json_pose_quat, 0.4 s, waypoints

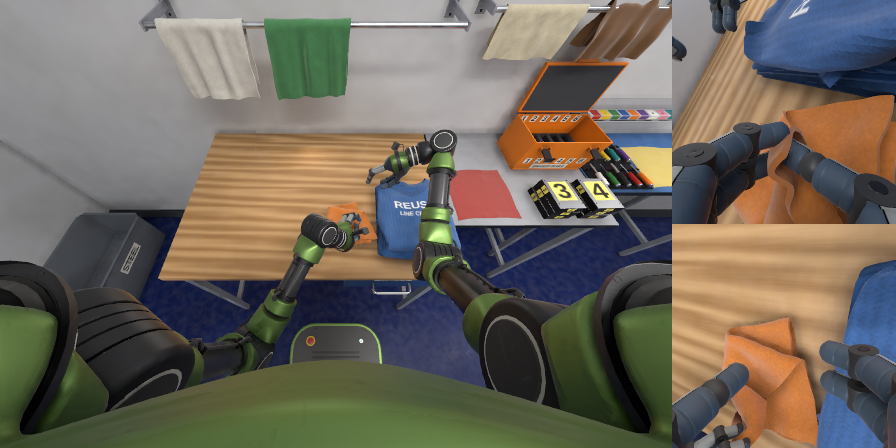R 634 -149 971, 8 47 -88, 17 -88 -45, 49, tips 0 -34 145, 12 33 146, -12 33 146. L 495 -73 921, 75 -41 -52, -66 -33 -68, 0, tips 0 4 141, 12 -5 144, -12 -7 144. Base. Head 0 60. Camera 100 -1 1598, 50 0 -87, 0 -100 0
{"right": {"position": [0.634, -0.149, 0.971], "rotation": [0.238, -0.966, -0.074, -0.061], "gripper": 0.049, "thumb": [0.000, -0.034, 0.145], "index": [0.012, 0.033, 0.146], "middle": [-0.012, 0.033, 0.146]}, "left": {"position": [0.495, -0.073, 0.921], "rotation": [0.103, -0.660, 0.571, -0.477], "gripper": 0.000, "thumb": [0.000, 0.004, 0.141], "index": [0.012, -0.005, 0.144], "middle": [-0.012, -0.007, 0.144]}, "base": [0.000, 0.000, 0.000], "head": [-0.002, 1.049]}

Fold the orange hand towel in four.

{"right": {"position": [0.633, -0.149, 0.971], "gripper": 0.050, "index": [0.012, 0.033, 0.147]}, "left": {"position": [0.501, -0.104, 0.892], "rotation": [0.190, -0.642, 0.633, -0.389], "thumb": [0.000, -0.019, 0.126], "index": [0.012, 0.014, 0.133], "middle": [-0.012, 0.013, 0.133]}}
